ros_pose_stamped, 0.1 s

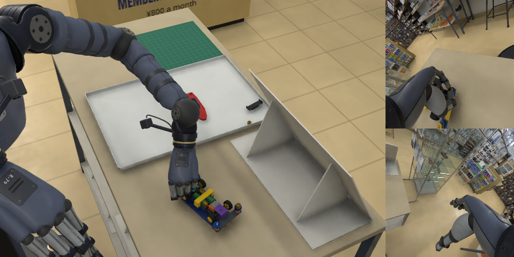R 473 -189 468, 0 0 -100, 100 0 0, 96, tips 15 -12 123, 21 106 124, 4 106 125, -13 107 122, -28 104 102. L 434 247 33, 0 0 -100, -35 94 0, 1, tips 19 -35 106, 19 -58 108, 7 -45 67, -10 -42 59, -22 -41 53. Base. Camera 789 -417 1010, -30 65 -70, 91 42 0
right_pose: {position: {x: 0.4725, y: -0.1893, z: 0.4677}, orientation: {x: -0.708, y: -0.707, z: 0.000, w: 0.000}}
right_gripper: {position: 0.0960}
right_thumb: {thumb_x: 0.0149, thumb_y: -0.0121, thumb_z: 0.1231}
right_index: {index_x: 0.0211, index_y: 0.1057, index_z: 0.1242}
right_middle: {middle_x: 0.0039, middle_y: 0.1063, middle_z: 0.1253}
right_ring: {ring_x: -0.0125, ring_y: 0.1067, ring_z: 0.1216}
right_little: {little_x: -0.0281, little_y: 0.1044, little_z: 0.1022}
left_pose: {position: {x: 0.4336, y: 0.2468, z: 0.0335}, orientation: {x: -0.180, y: 0.984, z: 0.000, w: 0.001}}
left_gripper: {position: 0.0014}
left_thumb: {thumb_x: 0.0188, thumb_y: -0.0347, thumb_z: 0.1061}
left_index: {index_x: 0.0188, index_y: -0.0578, index_z: 0.1075}
left_middle: {middle_x: 0.0067, middle_y: -0.0445, middle_z: 0.0665}
left_ring: {ring_x: -0.0101, ring_y: -0.0418, ring_z: 0.0591}
left_little: {little_x: -0.0217, little_y: -0.0408, little_z: 0.0535}
base: {forward: 0.0000, left: 0.0000, turn_left: 0.000}

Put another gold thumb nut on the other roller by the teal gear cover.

right_pose: {position: {x: 0.4724, y: -0.1890, z: 0.4678}, orientation: {x: -0.708, y: -0.707, z: 0.000, w: 0.000}}
right_thumb: {thumb_x: 0.0149, thumb_y: -0.0120, thumb_z: 0.1231}
left_pose: {position: {x: 0.4333, y: 0.2470, z: 0.0331}, orientation: {x: -0.180, y: 0.984, z: 0.000, w: 0.001}}
left_gripper: {position: 0.0066}
left_thumb: {thumb_x: 0.0188, thumb_y: -0.0316, thumb_z: 0.1061}
left_index: {index_x: 0.0188, index_y: -0.0628, index_z: 0.1076}
left_middle: {middle_x: 0.0067, middle_y: -0.0445, middle_z: 0.0696}
left_ring: {ring_x: -0.0102, ring_y: -0.0409, ring_z: 0.0611}
left_little: {little_x: -0.0217, little_y: -0.0398, little_z: 0.0555}
base: {forward: 0.0001, left: 0.0002, turn_left: 0.000}
